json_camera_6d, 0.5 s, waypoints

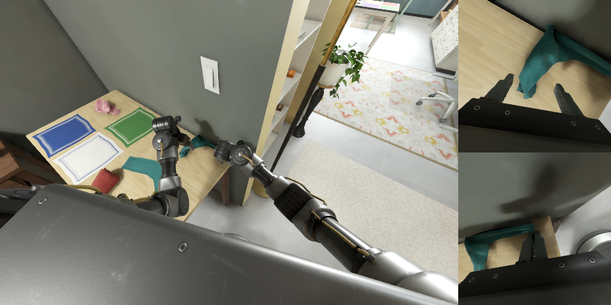R -16 27 806, 1 15 99, 74 66 -11, 4. L -237 -36 820, 13 36 92, 92 29 -25, 83. Base. Head 15 55. Camera 1489, 0 -57 -82
{"right": {"position": [-0.016, 0.027, 0.806], "rotation": [0.671, -0.734, 0.105, 0.742, 0.662, -0.107], "gripper": 0.004}, "left": {"position": [-0.237, -0.036, 0.820], "rotation": [0.356, -0.886, 0.297, 0.925, 0.289, -0.248], "gripper": 0.083}, "base": [0.000, 0.000, 0.000], "head": [0.263, 0.961]}

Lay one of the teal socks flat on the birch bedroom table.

{"right": {"position": [-0.014, 0.028, 0.806], "rotation": [0.676, -0.729, 0.102, 0.736, 0.667, -0.114], "gripper": 0.000}, "left": {"position": [-0.217, -0.060, 0.836], "rotation": [0.579, -0.754, 0.310, 0.809, 0.485, -0.331], "gripper": 0.090}, "base": [0.000, 0.000, 0.000], "head": [0.265, 0.962]}
